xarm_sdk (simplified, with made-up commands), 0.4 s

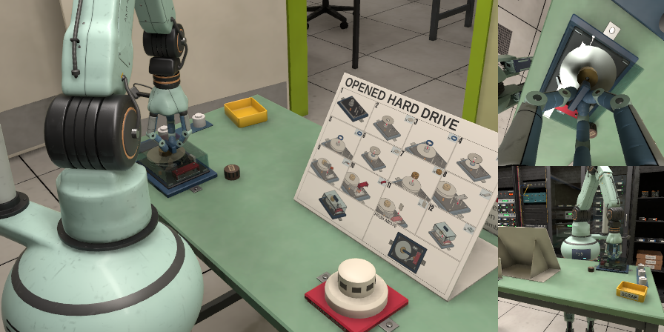R 355 179 73, -7 4 -100, 93 -37 -8, 6, tips 0 -15 145, 6 7 143, -5 7 143. Base. Camera -576 -669 748, 71 48 -51, 53 -85 -6
arm.set_servo_cartesian([355.2, 179.4, 73.5, -175.5, -0.4, 68.3])
arm.set_gripper_position(36)
arm.move_thumb(0.0, -14.7, 145.2)
arm.move_index(5.6, 7.4, 143.2)
arm.move_middle(-5.3, 7.5, 142.7)
base.move(0.0, 0.0, 0.0)

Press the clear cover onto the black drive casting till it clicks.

arm.set_servo_cartesian([355.2, 179.3, 75.9, -175.7, -0.4, 68.3])
arm.set_gripper_position(0)
arm.move_thumb(0.0, -14.7, 144.5)
arm.move_index(4.6, 7.4, 143.4)
arm.move_middle(-4.3, 7.4, 142.9)
